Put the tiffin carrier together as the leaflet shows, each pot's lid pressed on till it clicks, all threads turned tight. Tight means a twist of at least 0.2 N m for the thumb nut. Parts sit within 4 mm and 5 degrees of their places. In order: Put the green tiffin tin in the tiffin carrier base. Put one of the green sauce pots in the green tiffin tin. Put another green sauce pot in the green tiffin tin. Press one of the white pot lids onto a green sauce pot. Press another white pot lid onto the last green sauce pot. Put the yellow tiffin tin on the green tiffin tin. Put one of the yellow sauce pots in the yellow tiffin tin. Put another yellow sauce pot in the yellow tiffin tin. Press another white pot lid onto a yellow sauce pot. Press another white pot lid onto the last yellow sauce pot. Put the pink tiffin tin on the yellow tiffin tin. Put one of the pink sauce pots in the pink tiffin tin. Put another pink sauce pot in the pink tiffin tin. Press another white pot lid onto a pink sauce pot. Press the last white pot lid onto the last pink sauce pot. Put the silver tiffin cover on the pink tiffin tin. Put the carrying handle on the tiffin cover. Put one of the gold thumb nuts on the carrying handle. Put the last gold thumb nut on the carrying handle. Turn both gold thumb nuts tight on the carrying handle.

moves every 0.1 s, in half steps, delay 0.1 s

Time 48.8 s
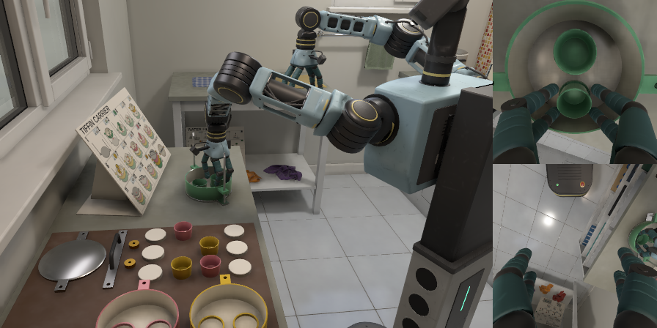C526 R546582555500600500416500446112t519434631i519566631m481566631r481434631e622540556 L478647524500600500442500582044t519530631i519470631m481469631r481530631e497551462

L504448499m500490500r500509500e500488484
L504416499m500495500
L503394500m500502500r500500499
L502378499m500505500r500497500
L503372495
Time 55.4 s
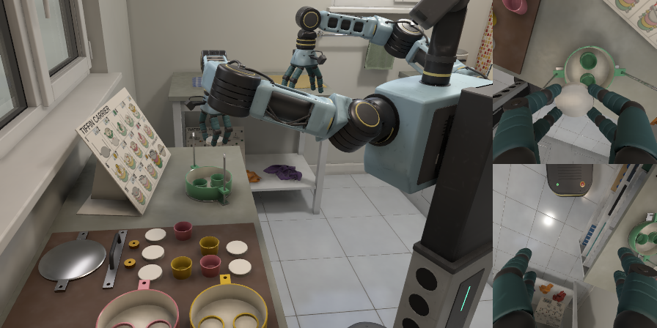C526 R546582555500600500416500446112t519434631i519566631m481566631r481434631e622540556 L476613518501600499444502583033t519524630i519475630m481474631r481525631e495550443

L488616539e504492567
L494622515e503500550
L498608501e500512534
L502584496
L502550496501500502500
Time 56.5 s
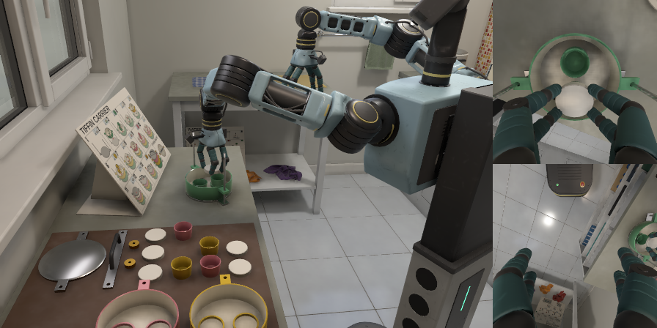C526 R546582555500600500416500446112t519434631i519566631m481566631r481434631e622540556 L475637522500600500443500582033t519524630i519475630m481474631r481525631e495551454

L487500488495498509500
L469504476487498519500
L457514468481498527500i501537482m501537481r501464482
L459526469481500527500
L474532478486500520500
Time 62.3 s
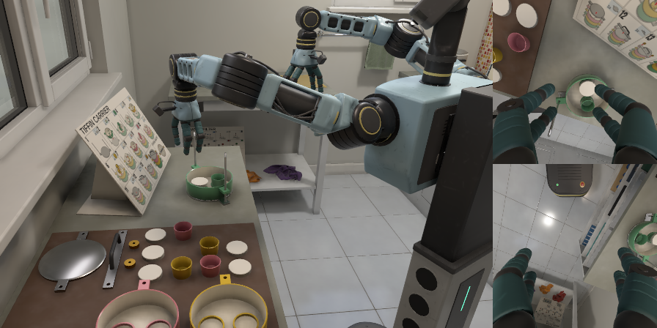C526 R546582555500600500416500446112t519434631i519566631m481566631r481434631e621540556 L457612492500600501455499589052t518534631i519466631m481466631r481534631e498548428

L463562382498526501500
L465564383497526500500
L467566386497526500500e515678443
L467568389497526500500e524684464
L470574390497524500500e533648474
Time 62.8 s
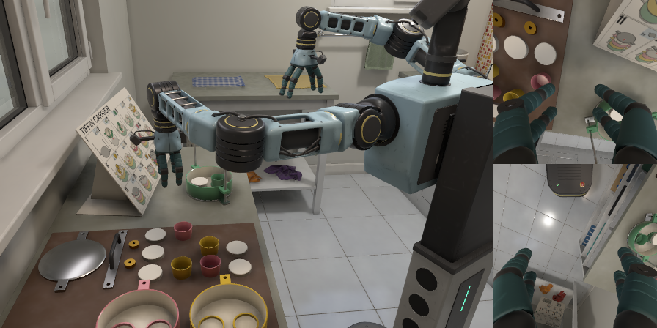C526 R546582555500600500416500446112t519434631i519566631m481566631r481434631e622540556 L448625468500600502473498596052t518534631i519466631m481466631r481534631e500579413

L472582395496518501500
L478586409496512501500
L484582435
L492570460
L497544481
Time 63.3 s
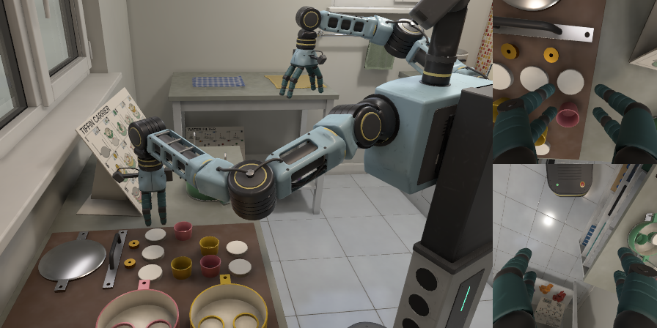C526 R546582555500600500416500446112t519434631i519566631m481566631r481434631e622540557 L444642453501600500480500598052t518534631i519466631m481466631r481534631e506594409

L502522493
hold
hold
hold
L503518497
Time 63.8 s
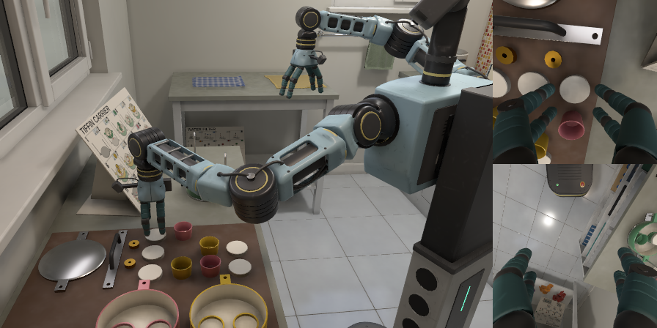C526 R546582555500600500416500446112t519434631i519566631m481566631r481434631e622540556 L443644453500600500480500598052t518534631i519466631m481466631r481534631e506594409

L502538499
L502548499
L502542499
L504526499
L504510499
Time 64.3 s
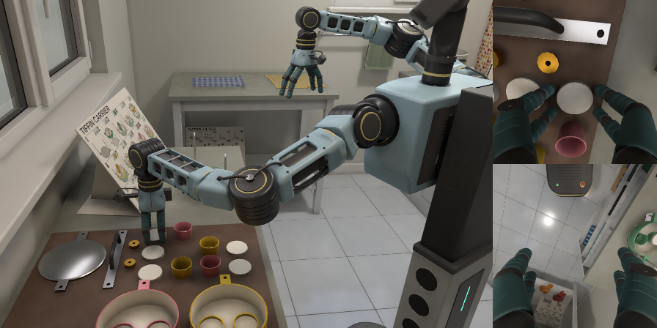C526 R546582555500600500416500446112t519434631i519566631m481566631r481434631e622540556 L443652453500600500480500598052t518534631i519466631m481466631r481534631e507596410

hold
Lt500494500i500506500m500506500r500494501
Lt500488500i500512500m500512500r500488501
Lt500492500i500509500m500508500r500492500
Lt500490498i500517496m500517496r500484496
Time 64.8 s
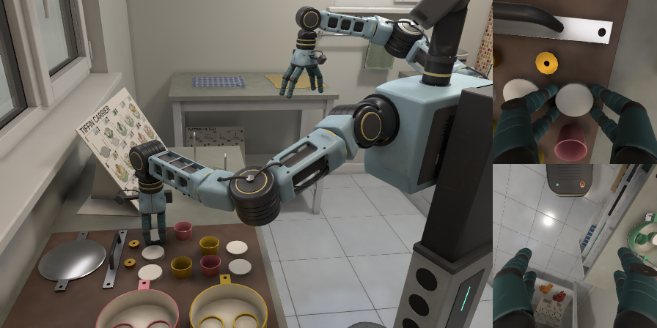C526 R546582555500600500416500446112t519434631i519566631m481566631r481434631e622540556 L443652453500600500480500598038t518527631i519472632m481472632r481527631e507596410

Lt500481493i500530488m500531488r500471489
Lt500474489i500539481m500540480r500462482
Lt500476490i500537482m500538481r500464483
Li500536483m500537482r500466484
Lt499478492m500536483
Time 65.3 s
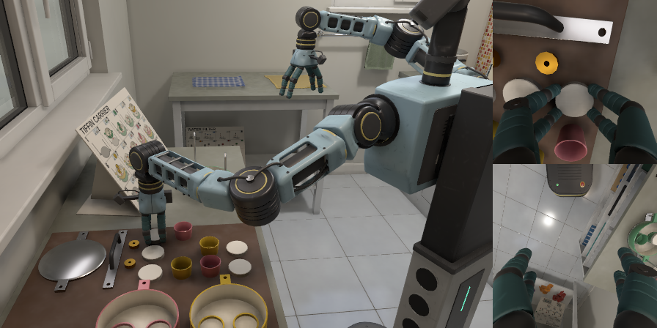C526 R546582555500600500416500446112t519434631i519566631m481566631r481434631e622540556 L443652453500600500480500598034t520524630i519474631m481474631r481525630e507596410

Lt499479492i500535483r500467484
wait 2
L503474500
L503446500
L505410503
L511388509
L524384532500498500500
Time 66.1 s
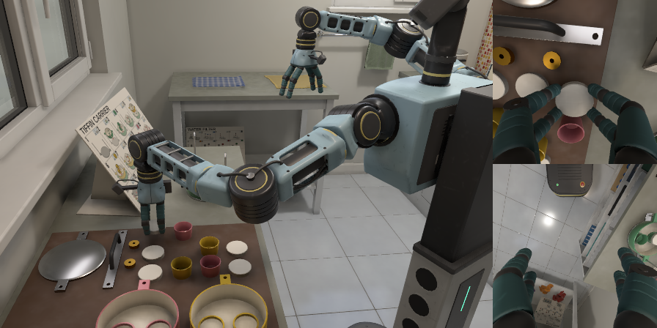C526 R546582555500600500416500446112t519434631i519566631m481566631r481434631e622540556 L444640454500600500480500598034t520524630i519474631m481474631r481525630e506593409

L538392557500496500500
L551406582500492500500
L558420597502490499500
L562430605502486499500
L565434605502484499500
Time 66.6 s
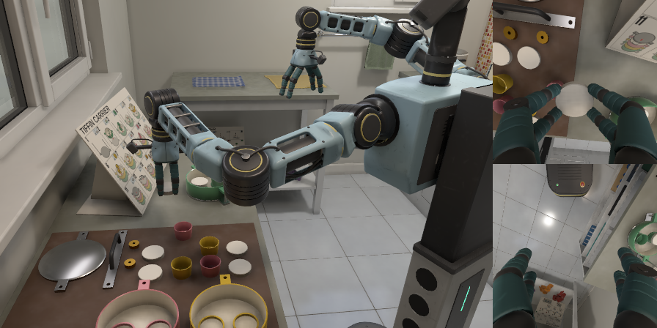C526 R546582555500600500416500446112t519434631i519566631m481566631r481434631e622540556 L454619473499600500473500596034t520524630i519474631m481475631r481525630e501582412

L566436604502484499500
L566440604502482499500
L567446608502482499500i501535484m501536483r501467485
L570456614503482497500
L572470620503484497500
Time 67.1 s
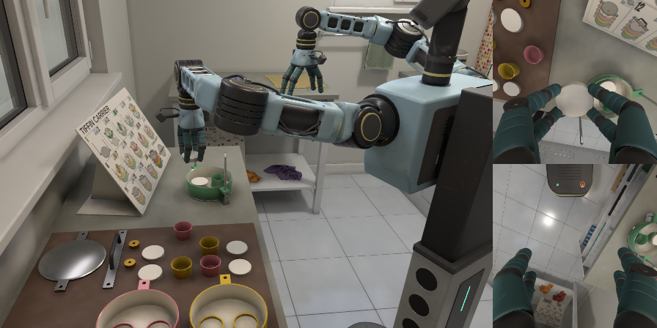C526 R546582555500600500416500446112t519434631i519566631m481566631r481434631e622540556 L467608493499600499463501593034t520524630i519474631m481475631r481525630e499549424

L572484620503484497500i501535484m501535483r501467485
L573494621504484499500i501535484m501535483r501467485
L572500620504484499500i501535484m501535483r501468485e508462606
L572508617503484500500i501535484m501535483r501468485e511476609
L570524611502484499500i501535484m501535483r501467485
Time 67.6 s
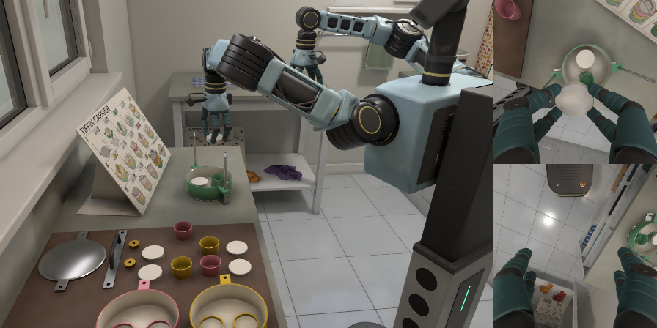C526 R546582555500600500416500446112t519434631i519566631m481566631r481434631e621540556 L481607519499600499452501588034t520524630i519474631m481475631r481525630e501537446

L555560587502484499500i501535484m501535483r501467485
L537594560504484499500i502535484m501535483r502467485
L519618531504486499500i502535484m502535483r502467485
L510622515503488500500i502535484m502535483r502467485
L505606506t498479492i502535484m502535483r502467485
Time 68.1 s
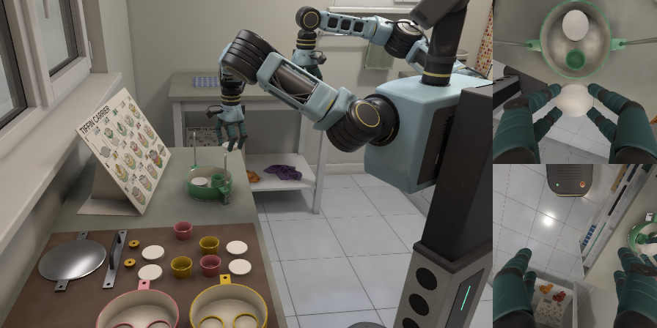C526 R546582555500600500416500446112t519434631i519566631m481566631r481434631e621540556 L489628532500600499443501582034t520524630i519474631m481475631r481525630e501541462

L505582503i502535484m502535483r502467485
L503548500i502535484m502535483r502467485
L503522500i502535483m502536482r502467484
Li502536483m502536482r502466484
Lt499478492i502536483m502537482r502466484
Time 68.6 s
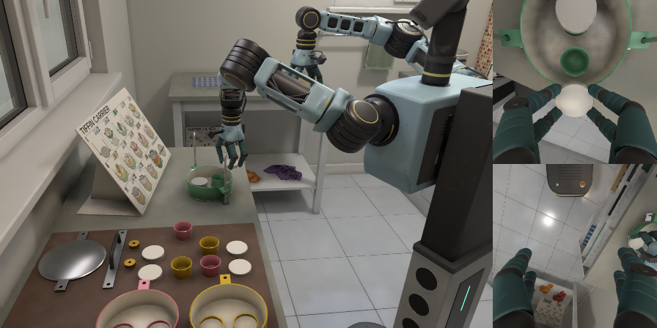C526 R546582555500600500416500446112t519434631i519566631m481566631r481434631e622540556 L489637532500600500442500581034t519524630i519475631m481474631r481525630e500545466

Li502536483m502537482r502466484
L500498497502500499500i502536483m502537482r502466484
L487498488508500491500i502536483m502537482r502466484
L472500476514500483500i502536483m502537482r502466484
L458504465519500476500i502536483m502537482r502466484
L451510460519500473500i502536483m502537482r502466484
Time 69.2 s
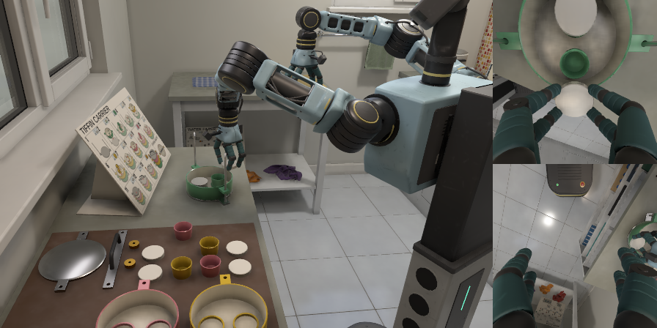C526 R546582555500600500416500446112t519434631i519566631m481566631r481434631e621540556 L486637530506600505442500582034t519524630i519475631m481475631r481525630e497548459

L455520462514500480500i502536483m502537482r502466484
L466528471i502536483m502537482r502466484e490524485
L481530484i502536483m502537482r502466484
L495524494i502536483m502537482r502466484
L504516499i502536483m502537482r502466484
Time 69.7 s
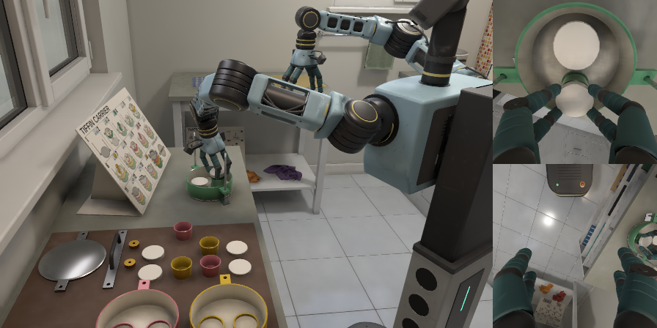C526 R546582555500600500416500446112t519434631i519566631m481566631r481434631e622540556 L478642524518598512442500582034t519524630i519475631m481475631r481525630e494553454

L510508502498500504500i502536483m502537482r502466484
L509502505493500511500i502536483m502537482r502466484
L509502505487500519500i502536483m502537482r502466484
L508502504482500525500i502536483m502537482r502466484e514480541
L508504504481500527500i502536483m502537482r502466484e515484542
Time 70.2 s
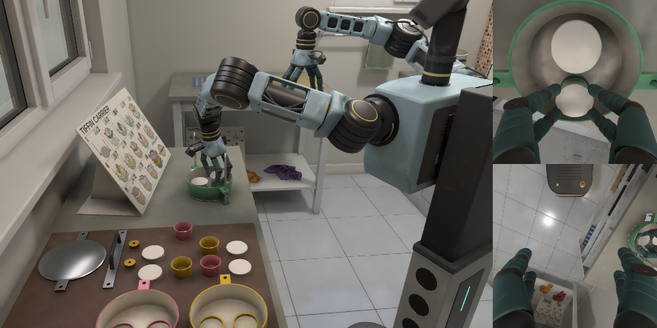C526 R546582555500600500416500446112t519434631i519566631m481566631r481434631e622540556 L479644525511599508442500582034t519524630i519475631m481475631r481525630e496551458

L506504500486500520500i502536483m502537482r502466484e511490532
Li502536483m502537482r502466484
L502500499i502536483m502537482r502466484
Li502536483m502537482r502466484
Li502536483m502537482r502466484
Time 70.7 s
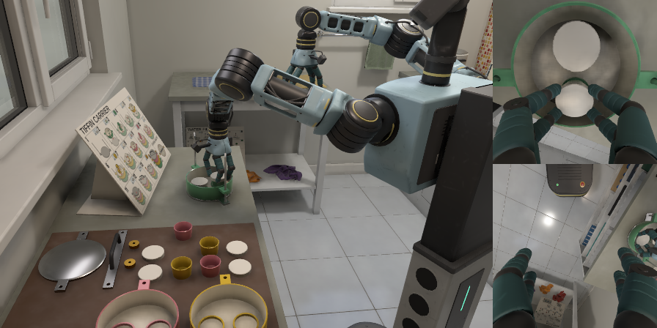C526 R546582555500600500416500446112t519434631i519566631m481566631r481434631e621540556 L479645525500600500442500582034t519524630i519475631m481475631r481525630e497549462

Li502536483m502537482r502466484
Li502536483m502537482r502466484
Li502536483m502537482r502466484
L503502497i502536483m502537482r502466484
L503506497i502536483m502537482r502466484
L503510497i502536483m502537482r502466484
L502512499i502536483m502537482r502466484
L502514499i502536483m502537482r502466484
